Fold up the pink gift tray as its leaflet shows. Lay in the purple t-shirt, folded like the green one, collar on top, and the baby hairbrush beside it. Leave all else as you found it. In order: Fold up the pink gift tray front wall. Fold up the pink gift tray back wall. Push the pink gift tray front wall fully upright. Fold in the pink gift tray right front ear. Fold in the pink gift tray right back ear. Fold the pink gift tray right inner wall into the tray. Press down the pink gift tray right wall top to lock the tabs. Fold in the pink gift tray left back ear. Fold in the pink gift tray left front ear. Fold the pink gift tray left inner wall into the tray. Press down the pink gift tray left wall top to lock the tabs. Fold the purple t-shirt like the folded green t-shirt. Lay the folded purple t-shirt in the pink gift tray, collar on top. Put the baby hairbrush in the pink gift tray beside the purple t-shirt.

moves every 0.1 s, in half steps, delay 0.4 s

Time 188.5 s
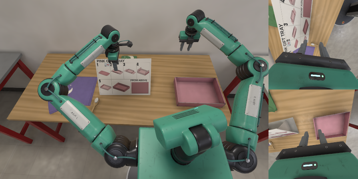C554 R574655438501599510600500496036e632628364 L465655402500600500496500400044e401629341

B499576501
L502498497 B500576500
B500576500
B500574500
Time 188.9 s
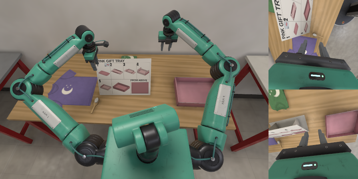C554 R542655439501599510600500496036e600628366 L433655403500600500496500400044e369628342

B500572501
B500571500
B499569500
B499566500
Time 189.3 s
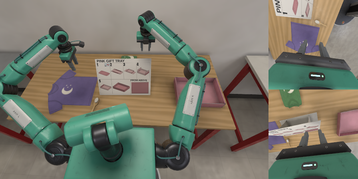C554 R510655441501599510600500496036e568628367 L400655405500600500496500400044e337629344

B500563501
B500560500
B500557500
B500553500
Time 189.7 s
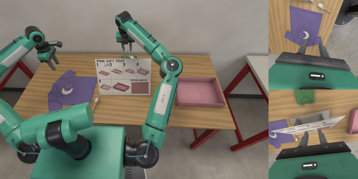C554 R479655442501599510600500496036e538628368 L370655406500600500496500400044e306629345

B500548500
B500544500
B500540500
B500536500
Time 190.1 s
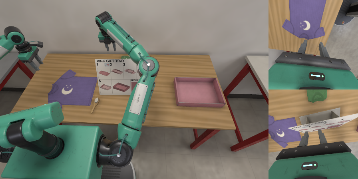C554 R453655443501599510600500496036e512628369 L344655407500600500496500400044e281629346

B500530500
B500525500
B500520500
B500515500
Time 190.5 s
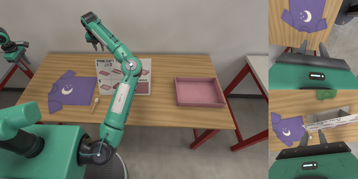C554 R434655444501599510600500496036e492628370 L325655408500600500496500400044e261628347

B500509500
hold
hold
hold
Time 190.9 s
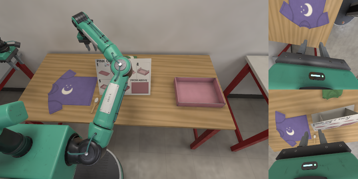C554 R423655445501599510600500496036e481628371 L314655408500600500496500400044e250628347

hold
hold
hold
B500507500
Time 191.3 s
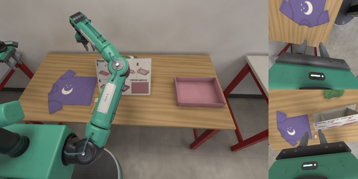C554 R420655445501599510600500496036e479628371 L311655408500600500496500400044e248628347

B500521500
B500537499
B500549499
B499556500
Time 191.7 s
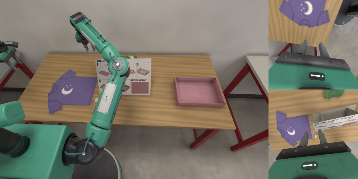C554 R420655445501599510600500496036e479628371 L311655408500600500496500400044e248629347

B499557500
B499554499
B500545499
B500532500
